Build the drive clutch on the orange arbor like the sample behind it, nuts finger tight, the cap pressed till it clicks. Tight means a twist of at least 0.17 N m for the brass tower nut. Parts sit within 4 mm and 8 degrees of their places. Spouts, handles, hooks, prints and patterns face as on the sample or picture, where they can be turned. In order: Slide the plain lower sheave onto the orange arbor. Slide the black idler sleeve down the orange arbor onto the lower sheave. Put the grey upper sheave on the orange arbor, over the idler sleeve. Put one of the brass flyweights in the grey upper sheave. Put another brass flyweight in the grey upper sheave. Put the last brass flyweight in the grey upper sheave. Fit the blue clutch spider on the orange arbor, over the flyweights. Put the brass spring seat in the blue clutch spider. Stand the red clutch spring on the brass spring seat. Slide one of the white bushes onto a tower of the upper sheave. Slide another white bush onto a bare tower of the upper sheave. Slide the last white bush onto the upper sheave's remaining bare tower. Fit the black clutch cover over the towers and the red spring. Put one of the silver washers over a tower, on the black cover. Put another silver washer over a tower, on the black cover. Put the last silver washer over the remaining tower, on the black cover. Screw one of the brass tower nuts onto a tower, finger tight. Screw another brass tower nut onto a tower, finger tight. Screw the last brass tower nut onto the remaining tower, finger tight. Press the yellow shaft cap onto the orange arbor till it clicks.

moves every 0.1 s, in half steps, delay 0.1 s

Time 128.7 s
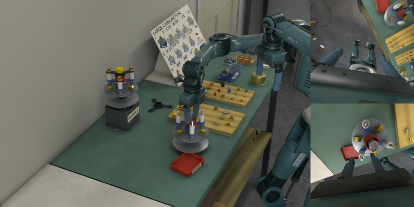C531 R528751644498600501562500579047e561705712 L593702620500600500470500595110e636659559

R466486594504520505500
R463500602506522506500
R464510600506520506500
R463520597507520504500
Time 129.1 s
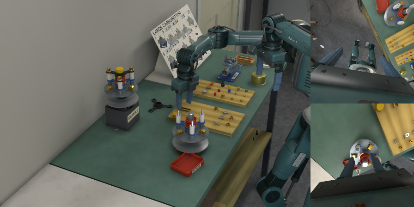C531 R520750665495600505573501568047e561704728 L593702621501600500470500595110e636659559

R466534594507520504500
R467542592507520504500
R469546592507520504500
R469550589507520504500
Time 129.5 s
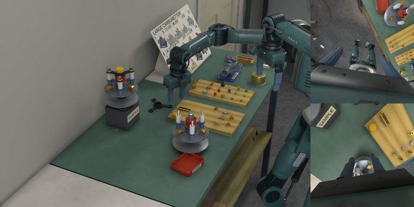C531 R513758686493599511583500556047e564707739 L593702620501600500470500595110e636659559

R469552589507518504500
R469550589507518504500
R469550589505518503500
R470550587505518503500
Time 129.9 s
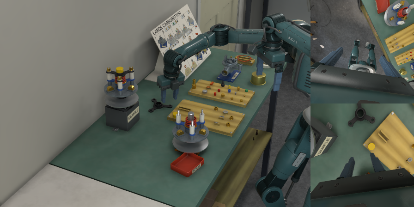C531 R506769705492598516590500544047e566711747 L593702620501600500470500595110e636659559

R470550590507520504500
R469550589508520502500
R470550587508518502500
R471550585508516502500
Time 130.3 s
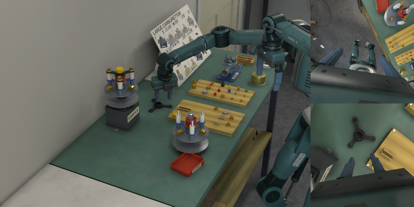C531 R500780724493597522595500531047e568715750 L593702620500600500470500595110e636659559

R475542574505516503500
R482530552503512502500
R488516530
R494506513502502501500
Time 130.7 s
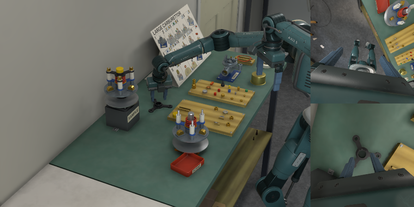C531 R496787736494597525597500523047e568718748 L593702620501600500470500595110e636659559

hold
R501500498
hold
hold
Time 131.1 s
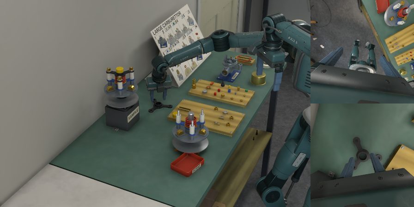C531 R496787736494596526597500523047e568718748 L593702620501600500470500595110e636659559

R500516500
R500532500
R500536500
R500528500
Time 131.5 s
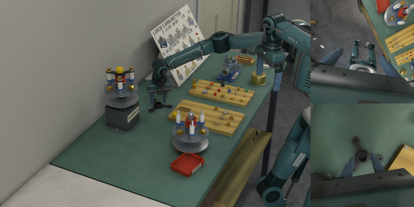C531 R495793736494596526597500523047e568721747 L593702620501600500470500595110e636659559

R500514500
R500504500
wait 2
R500500500500500500478
hold
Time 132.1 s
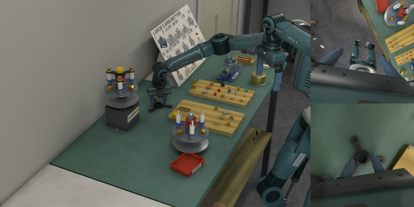C531 R496794737494596526597500523047e568721746 L593702620501600500470500595110e636659559

hold
hold
hold
hold
R501490498
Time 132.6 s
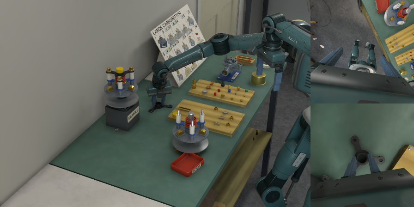C531 R496794737494596526597500523032e568721746 L593702620501600500470500595110e636659559

R502470497500500500504
R507446481500496500500
R516426458500490500500
R527424434500484500500
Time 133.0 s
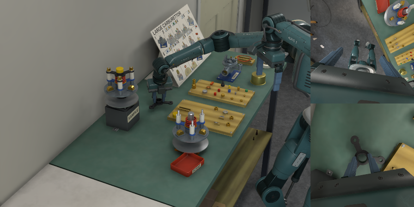C531 R497784732493596525597501526032e568717750 L593702621501600500470500595110e636659559

R532430421501480498500e497464505
R535438413501478498500
R536440412498478499500
R536442412498478499500
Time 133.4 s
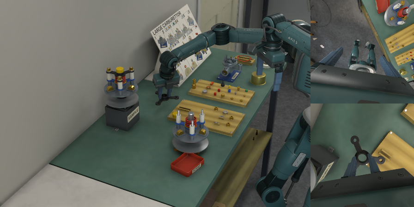C531 R504770714489596524591500541032e568710750 L593702620501600500470500595110e636659559

R536440412500480500500
R537440410501480498500
R537440410501478498500
R535442409498478499500
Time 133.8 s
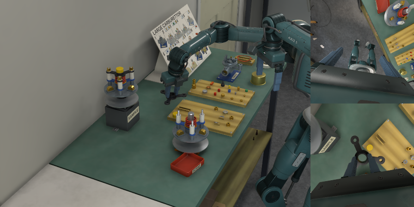C531 R512757695485596523584500555032e565705744 L593702620501600500470500595110e636659559

R535444409498478499500
R538452408500476500500
R539466402500476500500
R541482399500476500500
